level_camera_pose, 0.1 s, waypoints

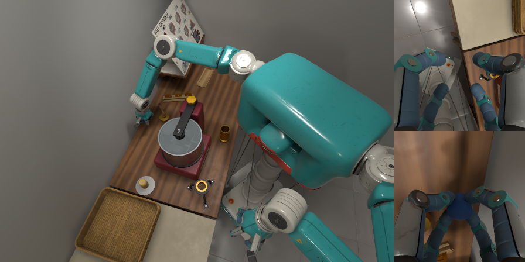R -346 977 678, -15 98 15, -47 -20 86, 21, tips 0 -16 122, 17 0 122, 0 19 122, -18 0 122. L 101 685 70, -29 95 -10, -91 -31 -27, 46, tips 0 30 123, 30 0 123, 0 -30 123, -30 0 123. Base. Camera 1885, -5 85 52, 100 5 0
R413744420485598515453480586021t500500500i500500500m500500500r500500500 L525671268471595490409469473046t500500500i500500500m500500500r500500500 B500500500

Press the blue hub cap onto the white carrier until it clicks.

R414731407477595519441471575007t500527482i466500475m500463472r537500471 L525671267471595491409469472046 B500500499
